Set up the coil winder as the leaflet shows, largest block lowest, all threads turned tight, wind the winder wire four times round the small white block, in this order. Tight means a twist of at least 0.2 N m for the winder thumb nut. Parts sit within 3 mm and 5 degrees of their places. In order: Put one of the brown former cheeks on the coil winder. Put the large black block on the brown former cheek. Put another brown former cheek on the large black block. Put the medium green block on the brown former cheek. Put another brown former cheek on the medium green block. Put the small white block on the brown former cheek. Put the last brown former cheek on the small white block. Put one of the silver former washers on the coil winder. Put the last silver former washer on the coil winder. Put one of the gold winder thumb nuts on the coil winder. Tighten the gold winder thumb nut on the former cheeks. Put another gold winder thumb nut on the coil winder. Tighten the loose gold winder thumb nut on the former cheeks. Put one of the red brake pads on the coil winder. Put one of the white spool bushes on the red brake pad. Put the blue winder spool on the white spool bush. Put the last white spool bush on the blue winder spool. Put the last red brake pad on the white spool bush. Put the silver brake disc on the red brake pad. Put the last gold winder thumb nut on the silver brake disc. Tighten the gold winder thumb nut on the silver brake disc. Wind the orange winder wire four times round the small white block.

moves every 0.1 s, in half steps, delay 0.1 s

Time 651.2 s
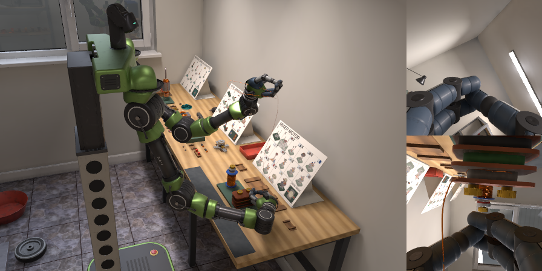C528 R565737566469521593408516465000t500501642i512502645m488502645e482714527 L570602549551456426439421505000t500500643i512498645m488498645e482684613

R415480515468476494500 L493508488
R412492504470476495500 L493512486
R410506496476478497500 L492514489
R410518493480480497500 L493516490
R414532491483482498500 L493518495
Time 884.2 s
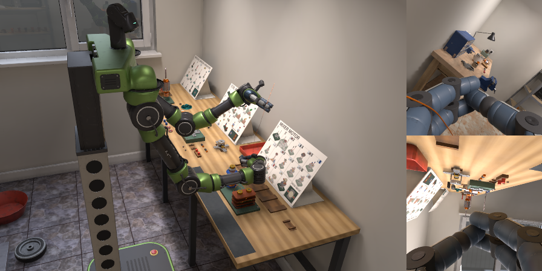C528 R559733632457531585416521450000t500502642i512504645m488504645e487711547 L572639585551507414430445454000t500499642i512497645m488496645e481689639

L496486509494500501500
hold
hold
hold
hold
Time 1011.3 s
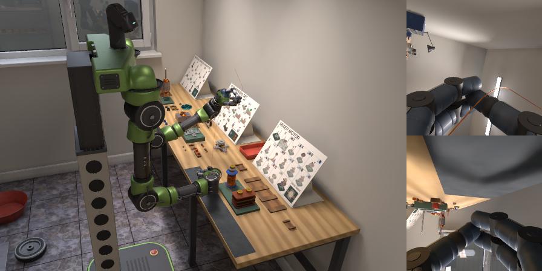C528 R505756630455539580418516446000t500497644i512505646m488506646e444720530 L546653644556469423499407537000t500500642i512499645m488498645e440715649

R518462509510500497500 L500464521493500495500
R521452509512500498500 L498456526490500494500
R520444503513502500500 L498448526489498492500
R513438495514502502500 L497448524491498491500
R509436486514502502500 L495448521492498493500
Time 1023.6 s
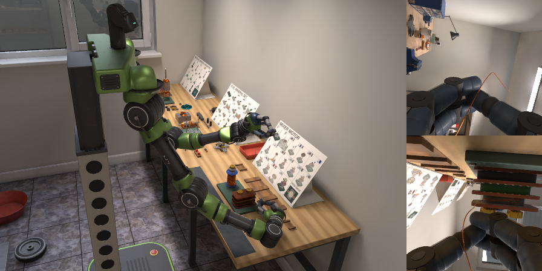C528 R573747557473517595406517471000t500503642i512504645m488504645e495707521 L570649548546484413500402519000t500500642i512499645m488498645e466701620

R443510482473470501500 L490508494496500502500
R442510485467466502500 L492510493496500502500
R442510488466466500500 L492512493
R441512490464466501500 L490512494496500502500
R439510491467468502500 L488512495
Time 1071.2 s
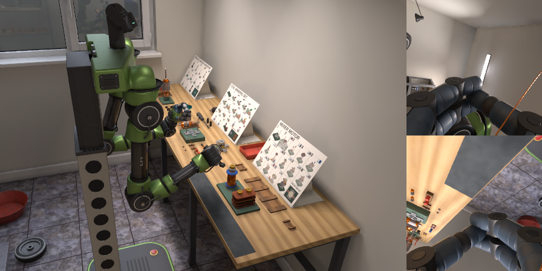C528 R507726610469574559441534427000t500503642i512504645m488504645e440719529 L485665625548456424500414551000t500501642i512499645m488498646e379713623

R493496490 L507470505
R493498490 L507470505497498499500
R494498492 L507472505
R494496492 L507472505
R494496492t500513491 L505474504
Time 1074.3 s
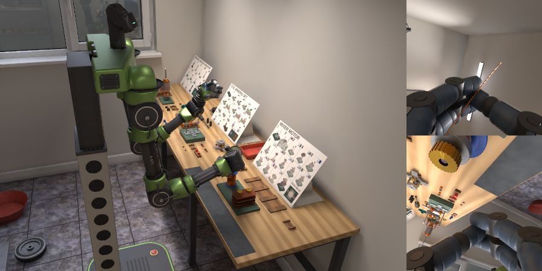C528 R530722611463561570436537433000t500502641i512504645m488504645e459719537 L523636630550454427494414550000t500501642i512499645m488498646e421719640

R523502497t500515491 L565482509502496499500
R512502498505502504500 L541488505502496499500
hold
hold
hold
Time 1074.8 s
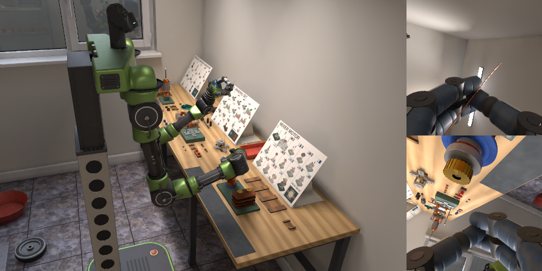C528 R534723611462557573433537436000t500502641i512504645m488504645e463719537 L534633631552455428493413549000t500501642i512499645m488498646e434717643

hold
hold
hold
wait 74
L497502499507498496500
L498506496516496492500
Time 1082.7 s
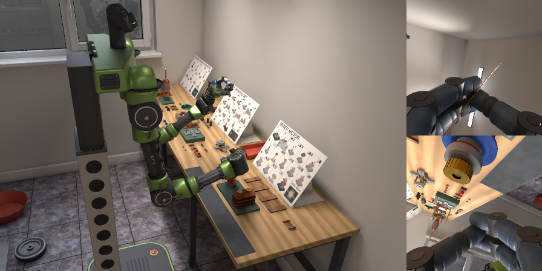C528 R534723611462557573433538436000t500502641i512504645m488504645e463719537 L534633631552455428493413549000t500501642i512499645m488498646e434717643

L499510494527492486500
L498514492535490481500
L498514492539488480500
L498516492541488479500
L500516491541490479500
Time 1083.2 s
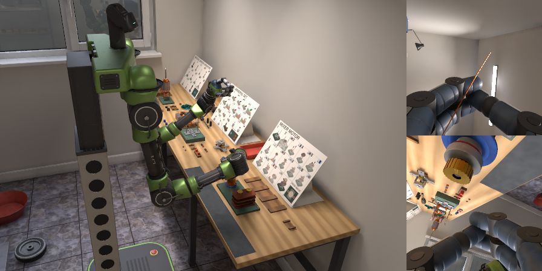C528 R534723611462557573433538436000t500502641i512504645m488504645e463719537 L534635630552463423482407533000t500501642i512499645m488499646e437716645

L501516493541490479500
L501516493543490479500
L501514493543488479500
L501516493543488479500
L501516493541488479500
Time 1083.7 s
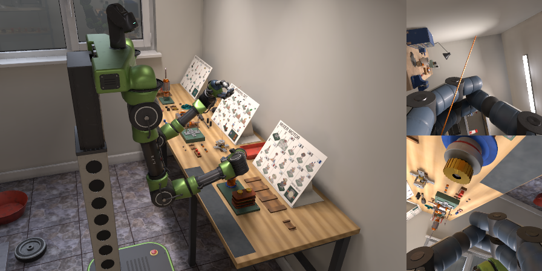C528 R534723611462557573433538436000t500502641i512504645m488504645e463719537 L534639628554478419466406503000t500501642i512499645m488499646e441714648

L501516493541490479500
L499518494542494480500
L498520492544498484500
L498522492544502486500
L500524491547504487500
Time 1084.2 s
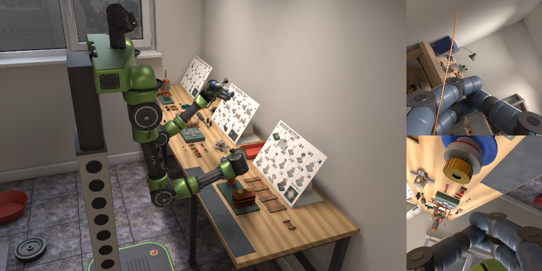C528 R534723611462557573433538436000t500502641i512504645m488504645e462719537 L535643627557493418454415475000t500501642i512499645m488499646e446712651

L500526491548506488500
L500526491548506488500
R499498498 L498526492546506489500
L498524492546506489500
L498526492546506489500
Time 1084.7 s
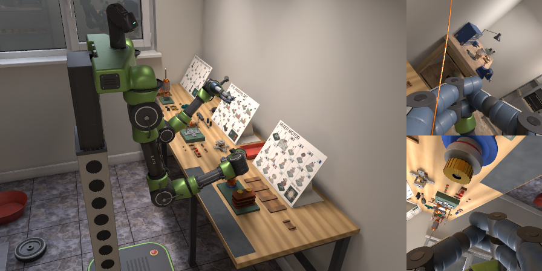C528 R534723611462557573433538436000t500502641i512504645m488504645e462719537 L535649625555515418446432451000t500501642i512499645m488499646e453709654

L499524494546506489500
L499526494544506488500
L501530488537506492500
L501538484529504494500
L503542480520504496500
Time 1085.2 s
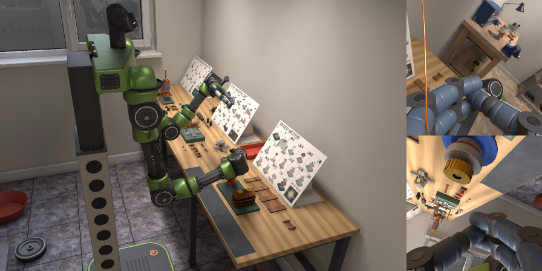C528 R534723611462557573433538436000t500502641i512504645m488504645e463719537 L535655624554535423439454436000t500501642i512499645m488499646e459705656

L502546478517504498500
L501546477515504499500
L502544478515504499500
L501540481512504498500
L501532484511504499500
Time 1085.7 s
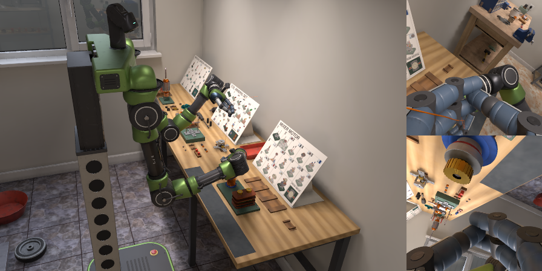C528 R534723611462557573433538436000t500502641i512504645m488504645e463719537 L536665620553544427436463432000t500501642i512499645m488499646e459706653

L499522489
L499510494
hold
hold
hold
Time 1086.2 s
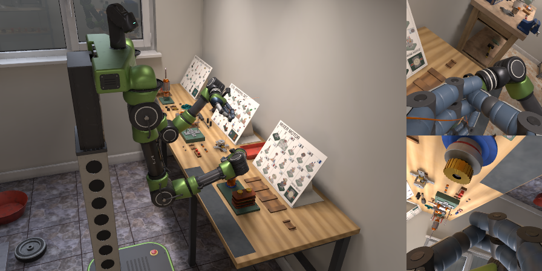C528 R534723611462557573433538436000t500502641i512504645m488504645e463719537 L537669618551547428435467432000t500501642i512499645m488499646e458707651

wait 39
R492502493 L496496497492498502500
R484506483 L497494495483496507500
R474512473498500501500 L496490493472494510500
R468516465 L495486491464494514500
R463518460497500499500 L495486491458494515500
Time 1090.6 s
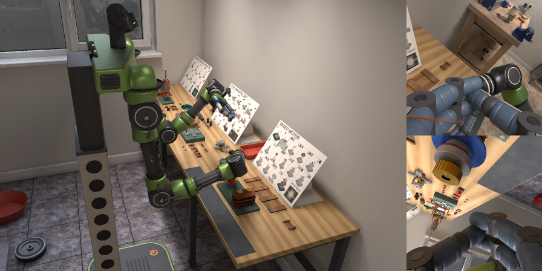C528 R532724608462557573433537436000t500502641i512504645m488504645e460719536 L537668617551542425438458434000t500501642i512499645m488499646e456708651

R463518460 L497486490456492516500
R463520460497500499500 L497486490455492517500
R463520463 L495486491455492517500
R462518466 L493486490455492517500
R461518469498500501500 L493488490456492516500
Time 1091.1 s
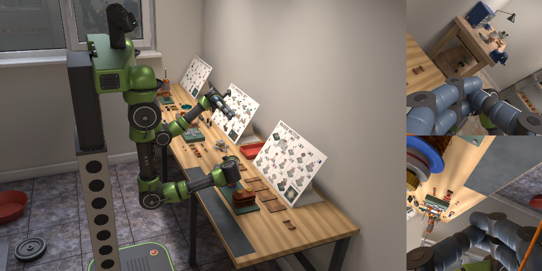C528 R525728601463559572433536435000t500502641i512504645m488504645e452720534 L536665615551524418447433448000t500501642i512499645m488499645e449711649

R459516474t500512493i500487494m500487494 L490490489456490516500
R460516476497500499500t500513493i500488494m500488494 L490490489456492516500
R458516481t500516491i500485492m500486493 L488490490456492514500
R457514487497500499500 L488492490456492514500
R455514492 L485494490455492517500i500515492
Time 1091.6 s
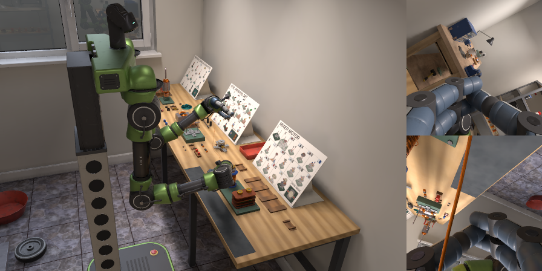C528 R517732596463560571433536435000t500503642i512504645m488504645e442720533 L535663613554505416459414469000t500501642i512499645m488499645e439715645

R455512496498500501500 L483496489456492519500
R457512500500502504500 L478498489458498520500
R459510503499504507500 L477502490459504521500t500488494i500511494m500511494
R459510508501504511500 L476502488459508521500t500493496i500507496m500507496
R460510510501504511500 L475504486459510521500t500498499i500503498m500503498
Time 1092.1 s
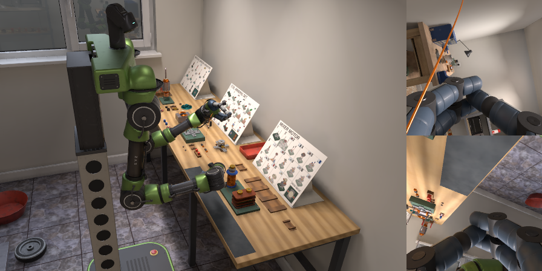C528 R509734595462559571431534436000t500503642i512504645m488505645e434718531 L532662611556488418472404495000t500501643i512499646m488498646e428718641

R459512512501504511500 L474506484459512521500t500503501i500499500m500499500
R461512512503504510500 L474508484460512523500t500503501i500499500
R460516510503504510500 L474510484460512523500
R463518508503506510500 L473512483460512523500
R462524504502506512500 L472520481464510521500
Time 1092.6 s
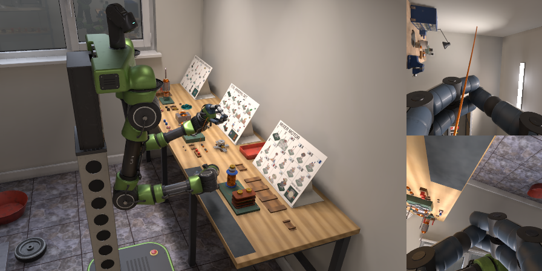C528 R501737598460555573427529438000t500503642i512504645m488505645e427717529 L527663608553474419489404524000t500504643i512496646m488496646e418720638

R463530499501506515500 L470526477469510519500
R462538493500504518500 L468536474480508513500
R465546489499504519500 L468544474488508511500
R469554492498504522500 L472550476493506508500
R476558497498504522500 L476552481495506507500t500502500
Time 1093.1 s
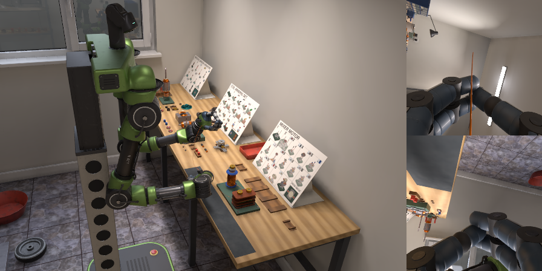C528 R494744597457550575422521441000t500503642i512504645m488505645e420715528 L521669603552466421502409541000t500504643i512496646m488496646e408720637

R484558508497500520500 L483550493t500501501i500501500
R491554521498498517500t500508495i500490495m500490495 L491544505497502504500t500493497i500507497m500507497
R499544528496496514500t500502498i500495498m500495498 L496534514t500485492i500514493m500513493
R502534530t500496501i500500499m500501500 L501526515t500482489i500516491m500516491
R502520521t500495501i500501500m500502500 L501516511i500516491
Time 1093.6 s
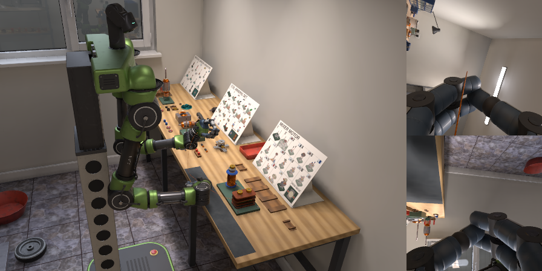C528 R491755600450546574420510440000t500501642i512504646m488505646e422716527 L518678603551466421505410543000t500501642i512498646m488498645e403719637

R501510511499500503500i500501500m500501500 Lt500485491i500515492m500515492
Rt500497501 Li500515492
hold
hold
Ri500501500
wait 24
Rt500497501
hold
hold
Rt500498501
hold
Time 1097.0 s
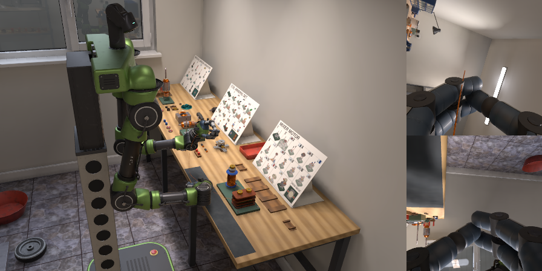C528 R492757602449545573420508440000t500497643i512506646m488506646e425716526 L519680604551466421505410543000t500500641i512499645m488499645e403719637

Rm500499500
hold
hold
Rt500500501
Ri500499500
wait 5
Ri500498500 L498490501
L498482501
L497472504499500498500
L497466504
Rt500501500 L498460505496500497500
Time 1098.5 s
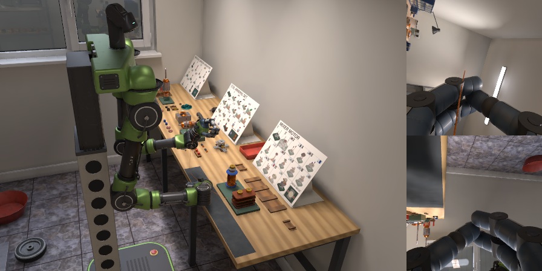C528 R492757602449545573420508440000t500497644i512506647m488506646e425716526 L519677604551465421505410543000t500500641i512499645m488499645e403719637

L498458505
L498458505
Ri500498499 L497458504497500499500
L499462503
L499468503497500499500
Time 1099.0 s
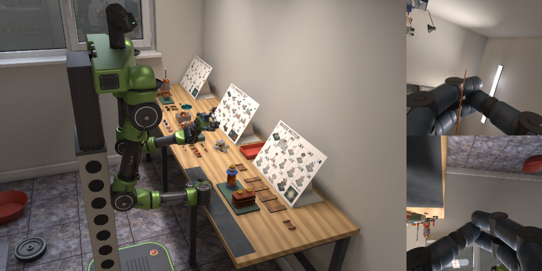C528 R492757602449545573420508440000t500497644i512506647m488506646e425716526 L519669605551464422504411544000t500500641i512499645m488499645e405720637

L498480501499500498500t500485492
Lt500490495i500510495m500510495
Lt500496498i500504498m500505498
Lt500502501i500499500m500500501
Rt500501500 Lt500504502i500498501m500499501
Lm500499500
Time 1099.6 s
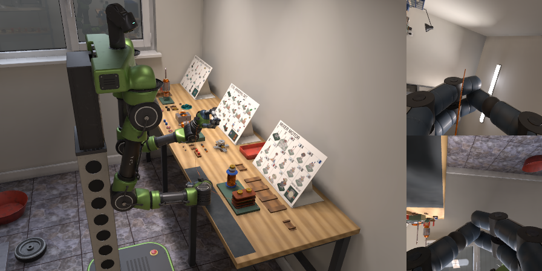C528 R492757602449545573420508440000t500497644i512505647m488506646e425716526 L519666606550463422504411545000t500502642i512498646m488498646e406720637

Lt500503501
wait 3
L502494504498502501500m500499500
L506488508496502505500
L511482512495504507500i500499500
L515478515494504510500
L518476518493506513500
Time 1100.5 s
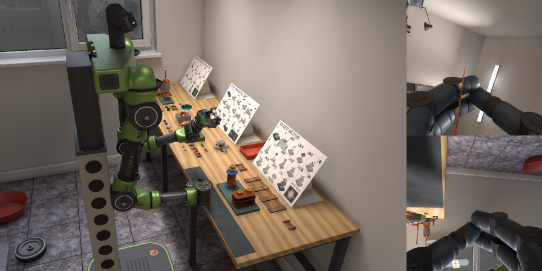C528 R492757602449545573420508440000t500497644i512506647m488506646e425716526 L520665607550462422506412547000t500503643i512497646m488496646e407720637

L518476518493506513500
L516478517492504511500
Rt500501500 L511482512493504508500
L506488508
Lt500495497i500506497m500506497
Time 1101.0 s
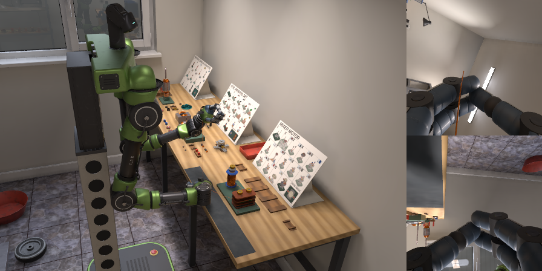C528 R492757602449545573420508440000t500497644i512506647m488506646e425716526 L524660610550462422514415551000t500503643i512497646m488496646e410720637

L500496500501500502500t500487492i500513493m500512494
Lt500483490i500516492m500515492
Li500515492m500515492
hold
Lt500486492m500514493
hold
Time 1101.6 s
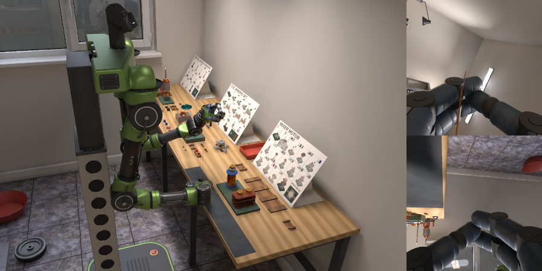C528 R492757602449545573420508440000t500498644i512506647m488506646e425716526 L524660610550462422516415551000t500500641i512499645m488499645e411720637

R500500504 L499498503
R503498514 L503500510502500499500t500485492i500515492
R507498526502500499500 L508502519
R511498535504502498500 L513504525503498496500
R515498542 L516504530503498496500
R519498544504502500500 L518504534503498496500m500514492
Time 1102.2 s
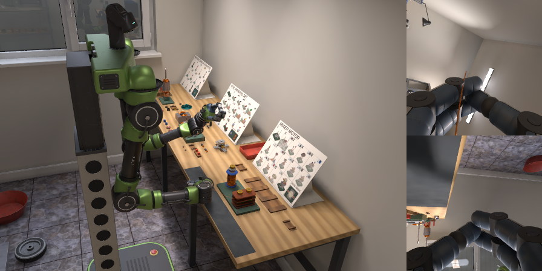C528 R493757606450545574420508440000t500498644i512506647m488506646e427717526 L526660613550462422514415550000t500500641i512499645m488499645e413720638

R520498546504502500500 L516504535
R521496545506502499500 L517504536502498499500
R523496544506504499500 L515504537
R525496543506504499500 L515504537
R527498542506504499500 L516504539501498497500
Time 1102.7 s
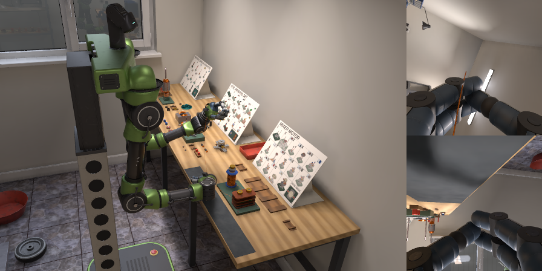C528 R498756615451543576419511442000t500498644i512506647m488506646e434718526 L530661621551463422513414550000t500500641i512499645m488499645e417720639

R527496542505504497500 L516506539501496497500
R526496541505504497500 L519510540
R526496541505504497500 L520512539503496496500
R525498539505504497500 L520512537
R522498534505502497500 L517510532503498496500
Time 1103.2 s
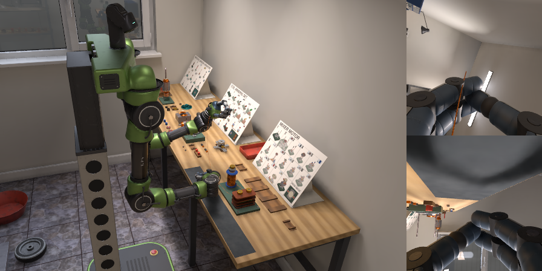C528 R503756624453540579418514444000t500498644i512506647m488506646e440719529 L534663629551462423510413549000t500500641i512499645m488499645e422719640

R516498526 L512506523
L507504512
hold
hold
hold
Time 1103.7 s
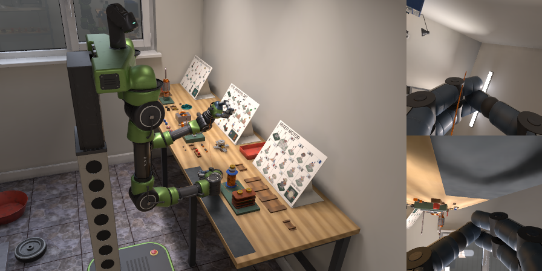C528 R506756628454539580418516445000t500498644i512506647m488506646e444720531 L536665632552462423509413548000t500500641i512499645m488499645e425719642

R497490495497500495500 L497486508498500501500
R497480490494498489500 L496470518496502502500
R496466484492498484500 L493452531
R496458480490496481500 L490442537494502501500
R499454476486494478500 L488440538
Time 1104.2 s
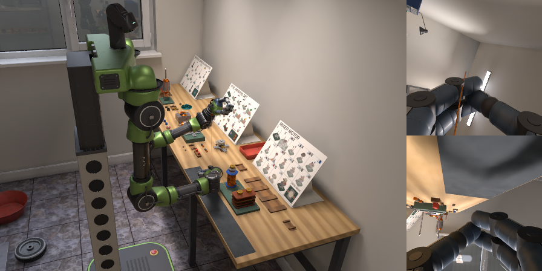C528 R506752626456544578419519444000t500498644i512506647m488506646e443720530 L536660636551462423510414550000t500500641i512499645m488499645e426719642

R501454472485492476500 L487444536493498499500
R504456469485492476500 L487450532
R506458468487494475500 L487456527496498497500
R506460465488494477500 L488464524496498497500
R506460463489492479500 L489472522
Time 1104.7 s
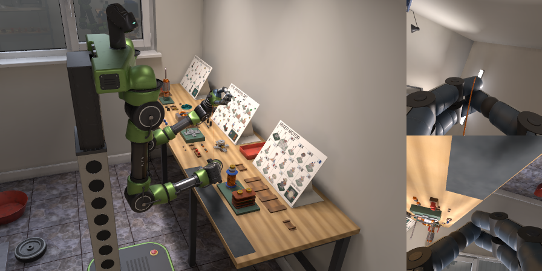C528 R507744620461558571426525438000t500498644i512506647m488506646e440719529 L534650642552458425509416553000t500500641i512499645m488499645e429718644

R506462463492492480500 L488478520
R507464462492490481500 L489484517499500498500
R510466463492490481500 L490488516
R514466463492490481500 L491490514
R521468466493492483500 L493488513
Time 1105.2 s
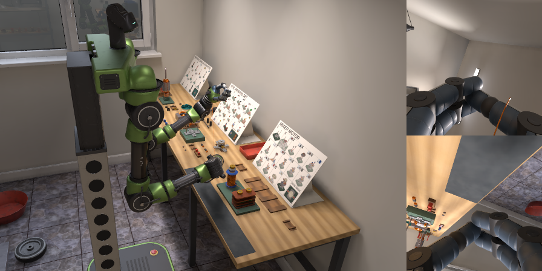C528 R509737613465567565434531432000t500498644i512506647m488506646e439719529 L533646646552456426507417555000t500500641i512499645m488499645e429718645

R528470467495494487500 L494488510
R535474472497496490500 L496486509
R539476475498496492500 L495484507
R534480480 L496484505
R530484484500498496500 L496484505
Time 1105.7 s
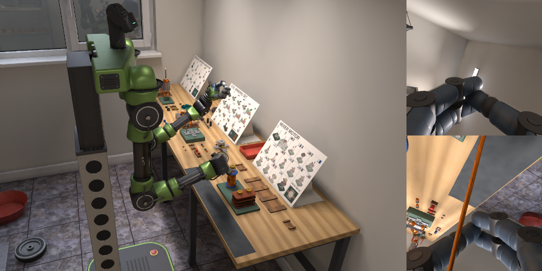C528 R516732607467571562439534428000t500498644i512506647m488506646e443720532 L532644648552456427507417555000t500500641i512499645m488499645e430718646

hold
R511494494
R501498497
Rt500506498i500496498m500496498
Rt500514493i500489494m500490495
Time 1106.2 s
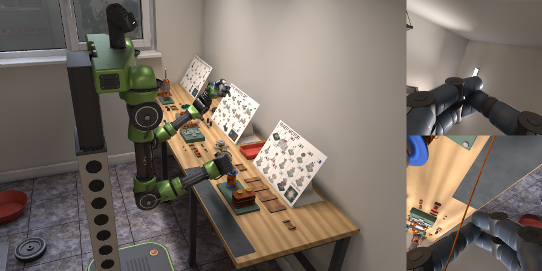C528 R519730605468572562440535428000t500498644i512506647m488506646e447720533 L532642649551456426508417555000t500500641i512499645m488499645e431717646

Rt500521488i500483491m500484492 Lt500487493i500512493m500512493
Rt500519488m500484492 Lt500494497i500507497m500507497
Lt500499500i500502499m500502499
Lt500504502i500498501m500498501
hold
Lt500504501i500499500
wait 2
Lm500499500
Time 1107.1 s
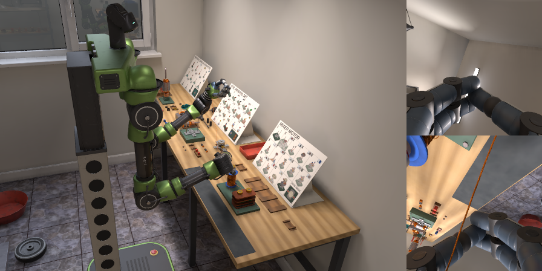C528 R519731605468572562440535428000t500503642i512504646m488505645e447720533 L532642649551457426508416554000t500503642i512497646m488497646e431717647

Li500499500
hold
Lt500503501
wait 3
Lt500503501
Li500498500
hold
hold
Li500498501
Lt500503501m500498500
hold
Lt500503501m500498501
hold
Li500501500
Lt500494498i500506498m500506498
Lt500486493i500513494m500513494
Lt500481489i500516491m500516491
Lt500485492i500513493m500513493
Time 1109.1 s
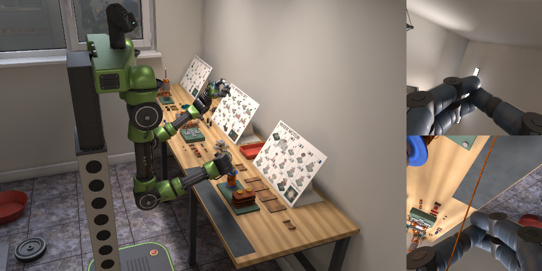C528 R519731605468572562440535428000t500503642i512504646m488505645e447720533 L532642649551457426508416554000t500503642i512498646m488498646e431717647

Lt500492496i500507496m500507496
Lt500499500i500502499m500502499
Lt500505502i500497501m500497501
Li500498501m500498501
hold
Lt500502501
hold
hold
hold
hold
Lt500500501i500501500m500501500
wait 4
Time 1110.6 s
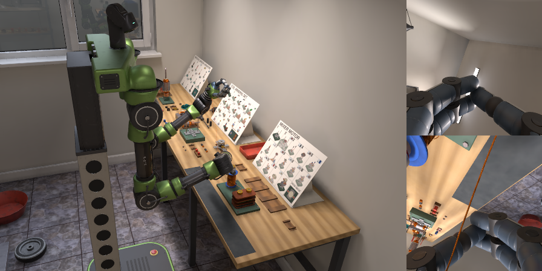C528 R519731605468572562440535428000t500503642i512504646m488505645e447720533 L532642649551457426508416554000t500504643i512496646m488496646e431717647

hold
Lm500502499
Lt500499500i500502499
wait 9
Li500502499
Lm500502499
hold
hold
Li500503499
hold
Lm500503499
hold
hold
Lt500499500
hold
hold
hold
hold
R489506506 L498502496
R478514514499502503500 L497506495
R465524523500504504500 L498510492
R458532531502506508500 L500512491
R457538538505508513500 L502512487
R461542543508510519500 L503514485
